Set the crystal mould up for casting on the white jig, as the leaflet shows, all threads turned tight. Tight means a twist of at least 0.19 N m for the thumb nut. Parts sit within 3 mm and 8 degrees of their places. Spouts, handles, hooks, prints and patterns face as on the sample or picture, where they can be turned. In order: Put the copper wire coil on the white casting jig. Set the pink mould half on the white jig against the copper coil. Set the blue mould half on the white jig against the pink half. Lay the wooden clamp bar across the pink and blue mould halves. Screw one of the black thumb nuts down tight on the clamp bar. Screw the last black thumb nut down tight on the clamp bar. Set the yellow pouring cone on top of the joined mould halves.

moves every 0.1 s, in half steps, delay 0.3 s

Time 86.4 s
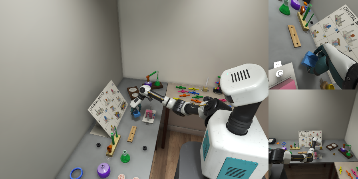C534 R498725493500600499414500449031t515514624i516577625m506545563r490542556l478542551e578678455

R503534495
R503520497
Rt502515498r500501500
hold
hold
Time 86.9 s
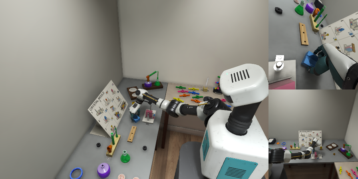C534 R497736490500600499425499434031t515514624i516577625m506545563r490542556l478542551e566676451

R501498498t501511499i500489498
Rt500504500i500496500
Rt499499500i500501500
R503496497t500497500i501503500
R503482497t500495500i501505500
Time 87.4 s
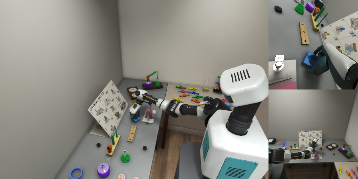C534 R497737490500600499425499434032t516514624i515577625m506545563r490543556l478542551e565676451

R503462497500502500500t500493500i500508500m500499505r500498503l501498502
R501440498501508496500t500496500m500498507r500499503l500499502
R503430495501518489500t499499500i499503500m500498507r500498506l500498505
R500444494499532482500m500500506r500500504
R502472493499544473500t500501500m500501504r500499503
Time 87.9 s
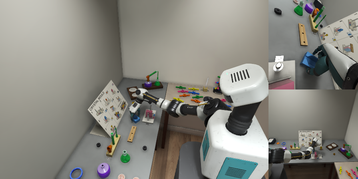C534 R497731490501600499424500435042t515507624i516585626m506543567r490541558l478541553e568677452

R500492494498550469500m500501503r500500502l501500502
R498498494498550469500r500500502
R499498496500552471500r500500502l500500502
R503500495501554473500t500497500i500503500r500500502l500500502
R503500495504554476500
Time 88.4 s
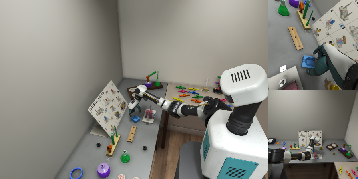C534 R498724489520598495409517463042t515508624i515586626m506543573r490541563l479539557e569678451

R505500495504554478500
R505500495505556480500
R505500495506556484500
R505500495508556485500
R505500495509558487500
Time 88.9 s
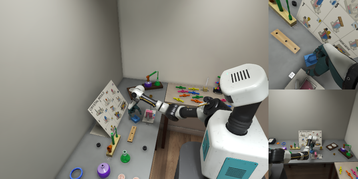C534 R499725488536592483408538508046t515505624i515589626m506543574r490541565l478539559e564681446

R507498496510558491500
R507498494513558494500
R509500494514556496500
R507498494514556498500
R509498494515556500500
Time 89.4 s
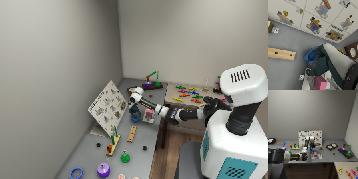C534 R500725487533590471432544559046t515505624i515589626m506543574r490541565l478539559e565686441

R508498492518556504500
R508500492519556507500
R508498492519556509500
R511498493520556511500
R508498492520554513500
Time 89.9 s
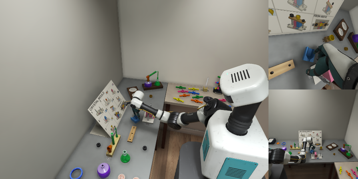C534 R501726486518594471466534588046t515505624i515589626m506543574r490541565l478539559e566690437

R508500490521552515500
R510500489521552517500
R510500489524550520500
R510500489525550522500
R507500488523548525500
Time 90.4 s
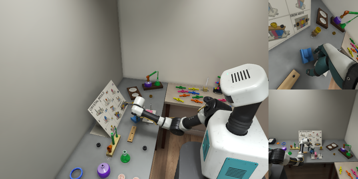C534 R502727485495599485509515598046t515505624i515589626m506543574r490541565l478539559e569697429

R508500490524546527500
R509502487526546528500
R507502488526544528500
R507502488524542527500
R506502490523538525500
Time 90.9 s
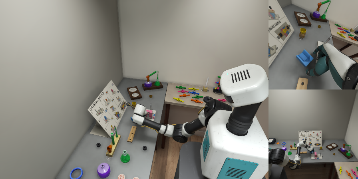C534 R503727484473595513549502587046t515505624i515589626m506543574r490541565l478539559e572702420

R504502491518528520500
R502500493511518511500
R503498497506510507500
R501496498503506503500
hold
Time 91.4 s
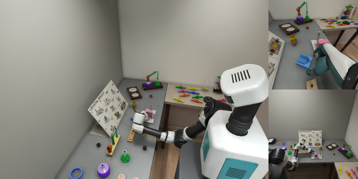C534 R504728483463583542574499567046t515505624i515589626m506543574r490541565l478539559e573705410

hold
hold
R498506501t500503500i500498500
R495516505t500511500i501490500m500500499r500500499l500500499
R494528508t500504500i500497500m500500501r500499500l501500500
R492534508498498501500t501512499i501489499m500500498r500500498l501500498
